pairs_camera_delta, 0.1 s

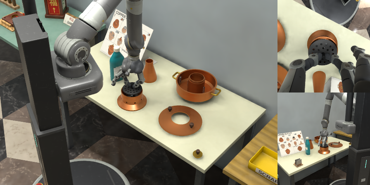R -37 -44 2287, -6 75 65, -93 -28 24, 6, tips 0 -17 175, 30 94 176, 0 13 178, -30 94 176. Base. Camera 1546, 0 -77 -64

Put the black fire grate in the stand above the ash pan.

position x=+0 y=+3 z=+1 rotation rx=+0.5 ry=-0.6 rz=+0.8 grip=-6 thumb thumb_x=+0 thumb_y=+13 thumb_z=-6 index index_x=+0 index_y=+0 index_z=+0 middle middle_x=+0 middle_y=-19 middle_z=-9 ring ring_x=+0 ring_y=+0 ring_z=+0 | base forward=+0 left=+0 turn_left=+0.0
